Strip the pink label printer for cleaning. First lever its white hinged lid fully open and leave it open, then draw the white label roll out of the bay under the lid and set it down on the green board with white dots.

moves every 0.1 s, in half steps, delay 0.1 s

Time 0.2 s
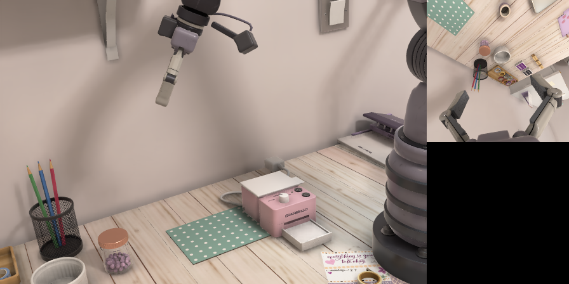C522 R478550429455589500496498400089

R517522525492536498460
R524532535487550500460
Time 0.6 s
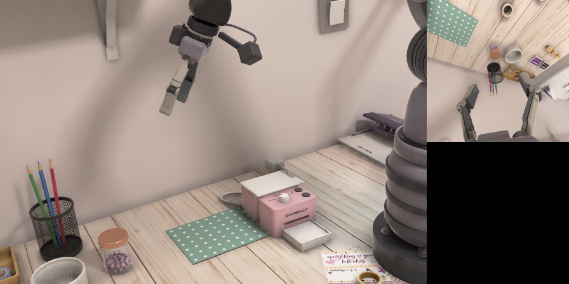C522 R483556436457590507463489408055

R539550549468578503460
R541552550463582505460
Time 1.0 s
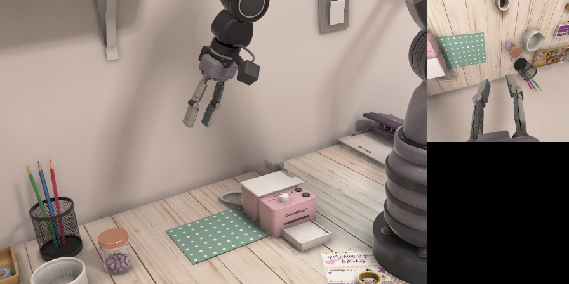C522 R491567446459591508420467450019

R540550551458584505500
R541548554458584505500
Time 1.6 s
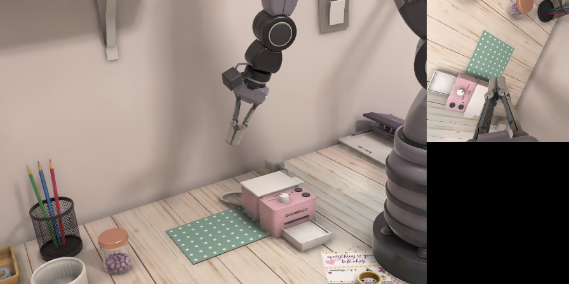C522 R505583463461592501420466549000

R552548546452580494500
R554548545449578492500
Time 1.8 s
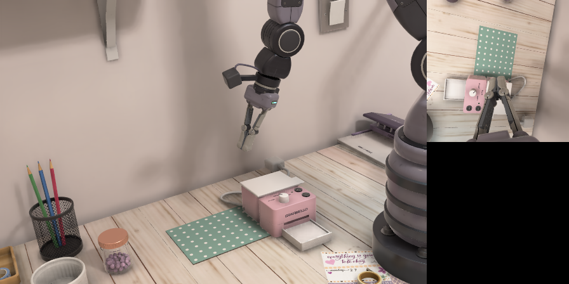C522 R511589467463593496438479575000

R558544542446576493500
R559540540446576493500
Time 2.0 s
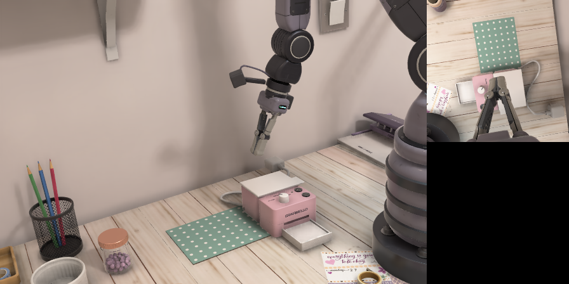C522 R517593472463592487461497592000

R561538539447576491500
R561536539445576490500
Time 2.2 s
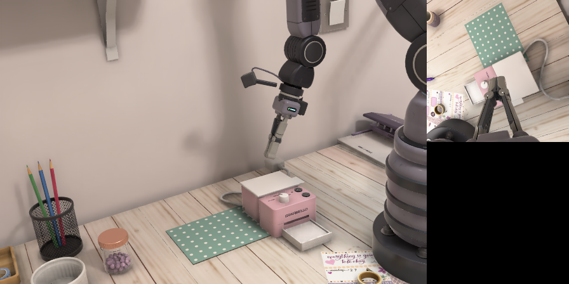C522 R523597476461590480488517598000

R560534536445576490500
R560532536448576489500
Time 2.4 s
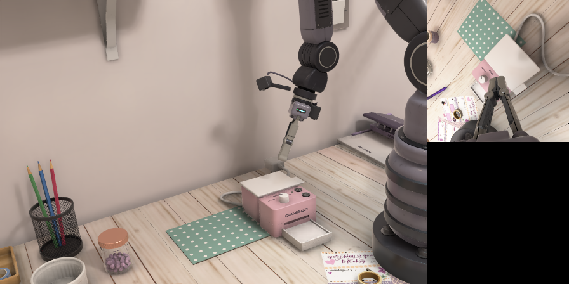C522 R530601480457586473516537592000

R559530534450574488500
R557532533451572486500
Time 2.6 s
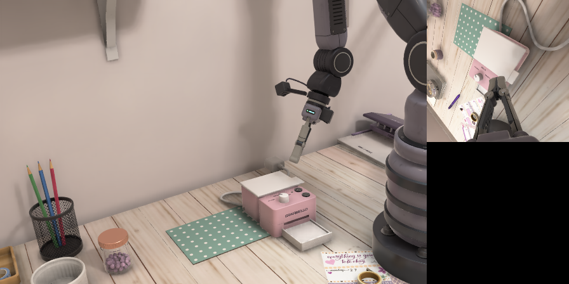C522 R536604484453583469541551575000

R547528526459558488500
R537520519469544490500
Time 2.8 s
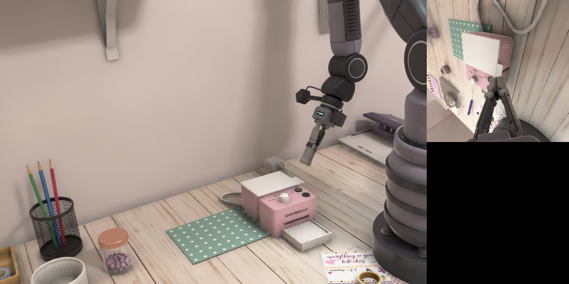C522 R542607486449580467558560555000

R524512511481526493500
R509506504492512498500
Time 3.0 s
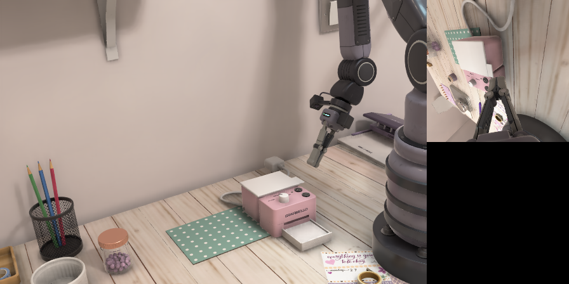C522 R544609488448578466565562543000

hold
hold
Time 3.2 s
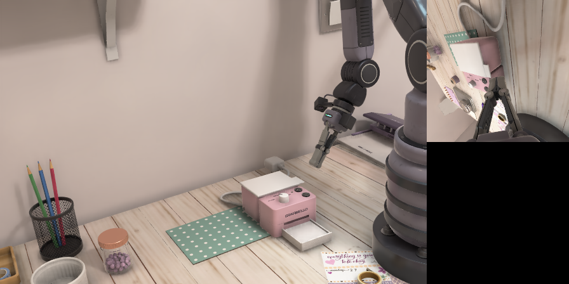C522 R545609488447578467566562542000

R496512498
R491528496
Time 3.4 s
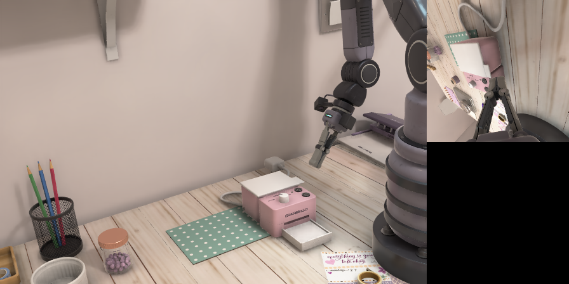C522 R544610488447578467566562542000

R484542492500502500500
R480548491
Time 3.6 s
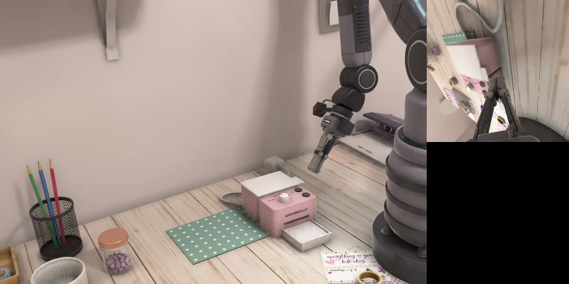C522 R543614487447578467566562542000

R479544488500502500500
R479534488
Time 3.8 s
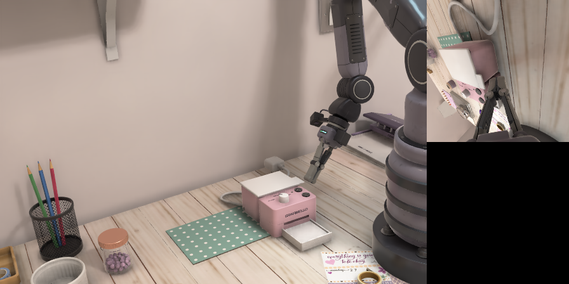C522 R540619486447578467566562541000

R479520488
R481506489
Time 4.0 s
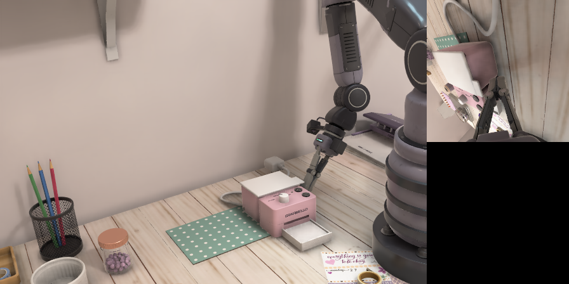C522 R538622485447578468567562541000

R488492492
R495480496
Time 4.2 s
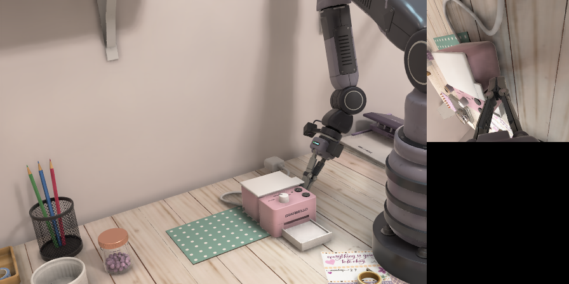C522 R537621484447578468567562541000

R502470496
R503464495
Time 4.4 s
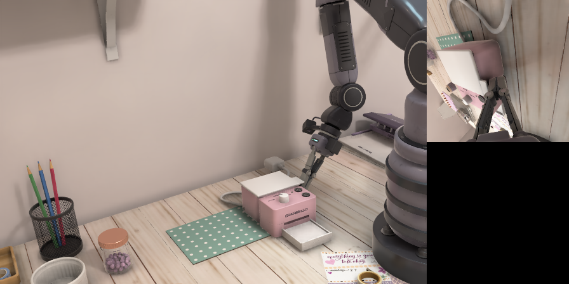C522 R537618483447578468567562541000

R501456498503502499500
R496452505506504496500
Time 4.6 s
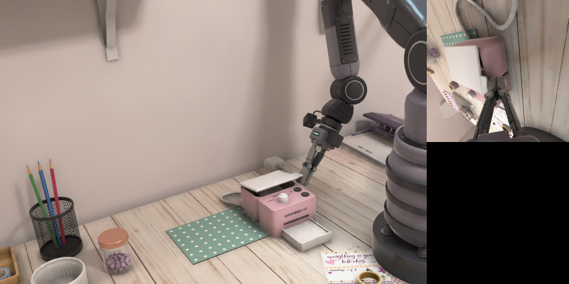C522 R537613483447579469567562541000

R490454508516506490500
R483458512525510483500
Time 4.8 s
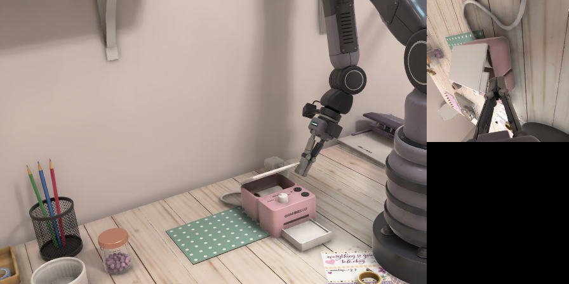C522 R536608484449582474570557543000

R478466514529510480500
R475472515529510480500
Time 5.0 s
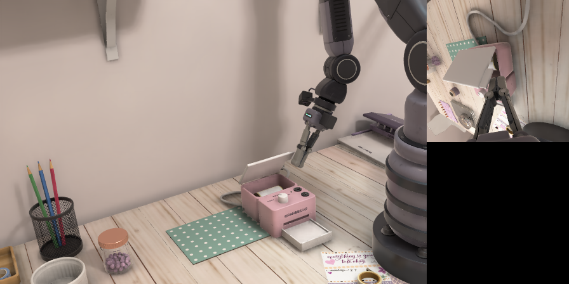C522 R534605486455588485576547546000

R473476516529512480500
R473480516532512479500
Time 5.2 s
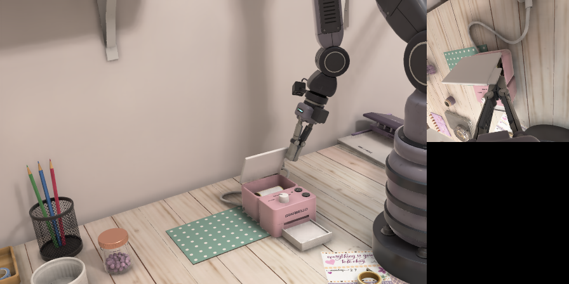C522 R531602487461592497581536547000

R472486513532512479500
R472490513529512480500
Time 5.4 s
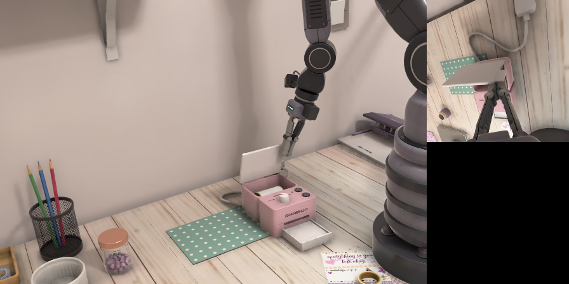C522 R528601489468594509585524547000

R471492515528512482500
R471494515525510483500
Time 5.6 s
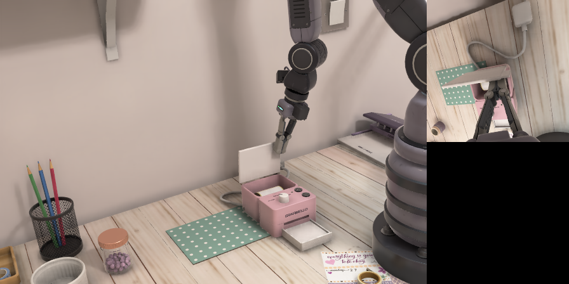C522 R525600491476595520588513546000

R476498513517508488500
R487500509510506493500
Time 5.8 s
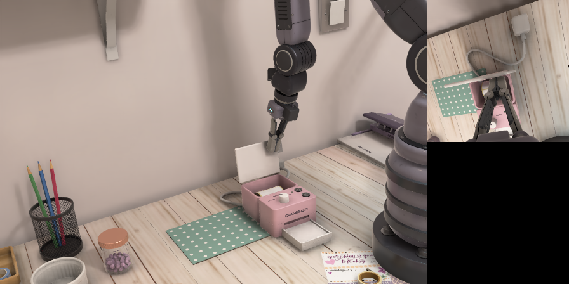C522 R522599492481594527590505544000

R495500506
hold
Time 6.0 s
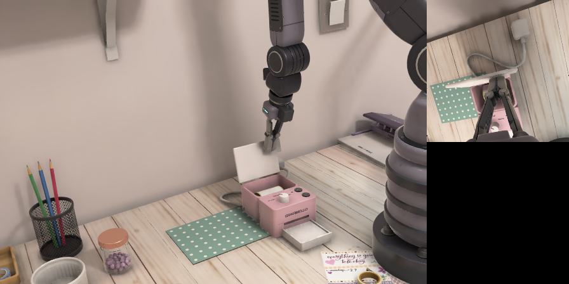C522 R522599493483594529590503543000

hold
R499500502
R498500499500500500540
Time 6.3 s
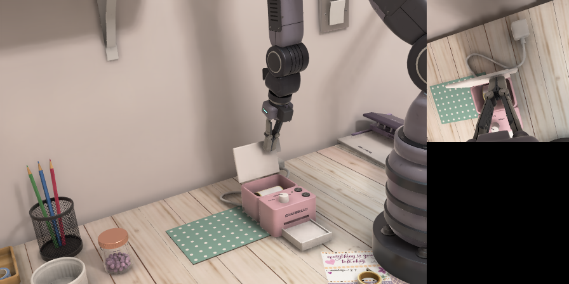C522 R521599493483594529590503543000

R501500489500500500540
R503504479502500501540
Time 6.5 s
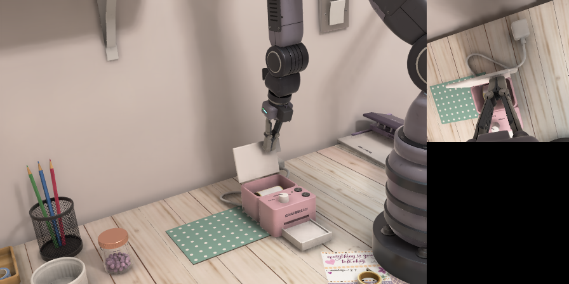C522 R521599492483594529590503543003

R501512465502498501540
R497520454500498500540
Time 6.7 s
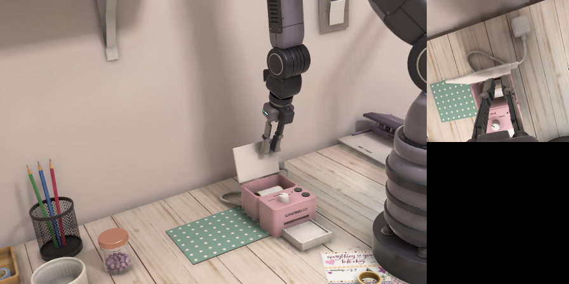C522 R522600488482594530590503543019

R491530456500500500540
R489538466500500500500
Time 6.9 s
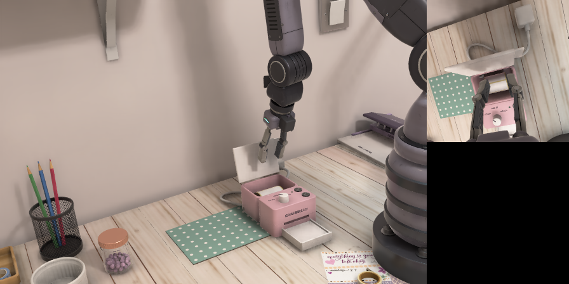C522 R521603484482594530590503543037

R489538480
R494528493
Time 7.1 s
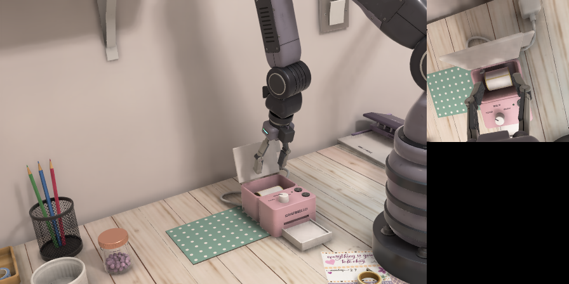C522 R520608481482594530590503544055

R498516499
hold
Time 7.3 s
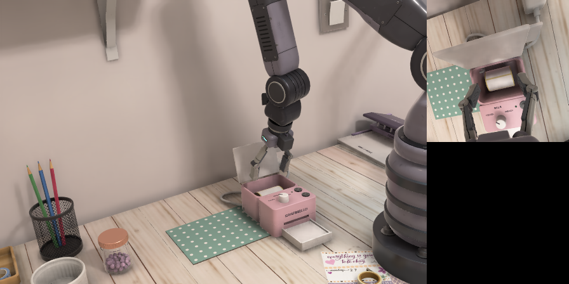C522 R519610481482594530590503544059

R500500500
hold
R500502500
R500512500
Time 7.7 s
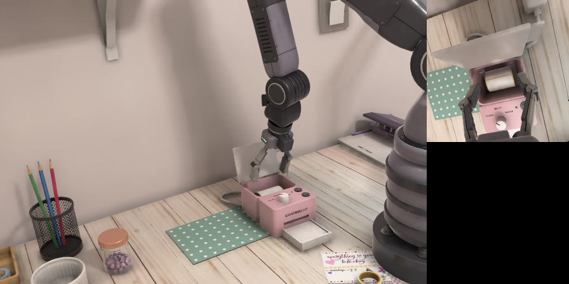C522 R519610481482594530590503544059

R498524499
R498536499501498498500
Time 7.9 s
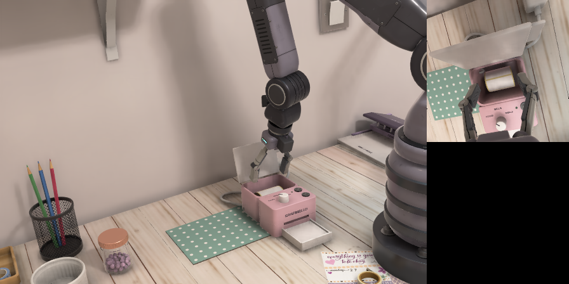C522 R519611481482594530590503544059

R498542499
R498540499500500500500
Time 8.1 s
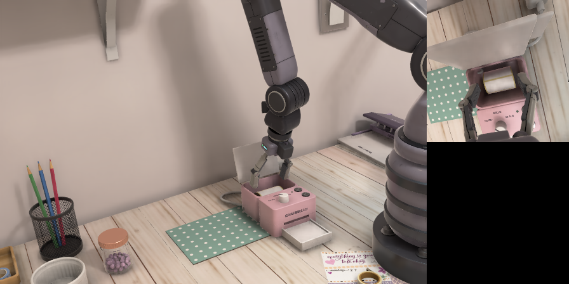C522 R519616481483594530590502544059

R500534500
R500526500
